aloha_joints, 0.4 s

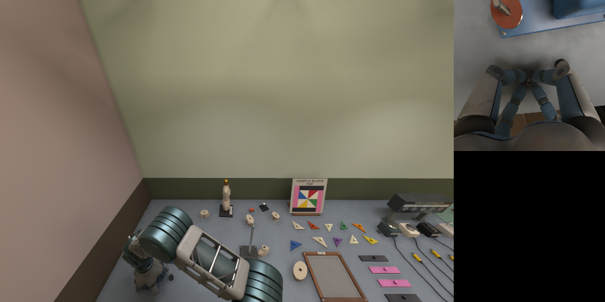R joints -46 -31 54 93 0 32 -146, 268 529 24, 0 0 -100, -72 -69 0, 23, tips 0 -21 157, 21 0 157, 0 21 157, -22 0 157. Torso joints 573. Base. Camera 29 175 868, 85 11 -51, 13 -99 0
[-0.804, -0.545, 0.947, 1.626, 0.002, 0.564, -2.557, 0.15, 0.000, -0.021, 0.157, 0.021, 0.000, 0.157, 0.000, 0.021, 0.157, -0.022, 0.000, 0.157, 0.573, 0.000, 0.000, 0.000]

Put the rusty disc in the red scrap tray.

[-0.796, -0.555, 0.867, 1.650, 0.002, 0.621, -2.556, 0.22, 0.000, -0.027, 0.157, 0.027, 0.000, 0.157, 0.000, 0.027, 0.157, -0.027, 0.000, 0.157, 0.573, 0.000, 0.000, 0.000]
